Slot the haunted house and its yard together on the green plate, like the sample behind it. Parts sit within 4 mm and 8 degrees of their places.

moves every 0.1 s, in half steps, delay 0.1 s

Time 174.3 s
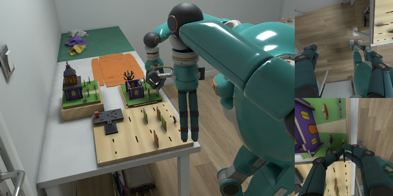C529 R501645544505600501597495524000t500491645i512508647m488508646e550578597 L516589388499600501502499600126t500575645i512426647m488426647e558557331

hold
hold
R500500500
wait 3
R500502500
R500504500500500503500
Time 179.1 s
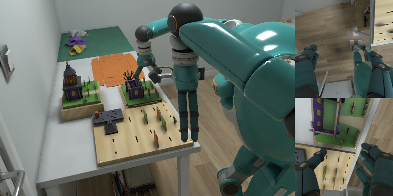C529 R490634535502600501586497552088t500447646i512552647m488552647e540579592 L516589388499600501502499600126t500575645i512426647m488426647e557557331

R454490462498464501500
R454492462500464500500
R454494462500464500500
R454496462498462501500
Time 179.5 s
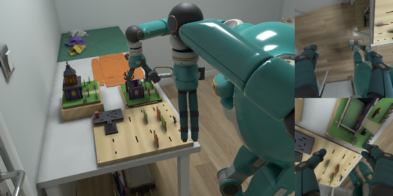C529 R480632527502600502569497573090t500446646i512553646m488553647e530582584 L516589388499600501502499600126t500575645i512426647m488426647e557557331

R454498462500464503500
R454500462500464503500
R454502462500464500500
R454504462500464500500
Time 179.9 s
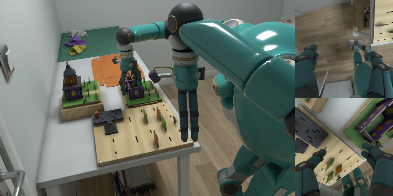C529 R470632519501600502546498589090t500446646i512553646m488553647e521583575 L516589388499600501502499600126t500575645i512426647m488426647e557557331

R454506462498464501500
R456508464498464501500
R456510464498464501500
R454512462498464501500
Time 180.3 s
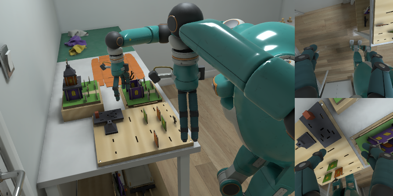C529 R461633511501600501521498598090t500446646i512553646m488553647e514585564 L516589388499600501502499600126t500575645i512426647m488426647e557557331

R454518462498464501500
R454522462498464501500
R457528463498464501500
R461532467500468500500
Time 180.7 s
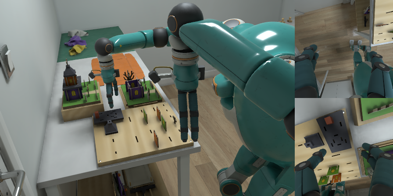C529 R450638501501600501490499600090t500446646i512553646m488553647e507586549 L516589388499600501502499600126t500575645i512426647m488426647e557557331

R469538474500474500500
R478540482500482503500
R487534490500490503500
R495522497
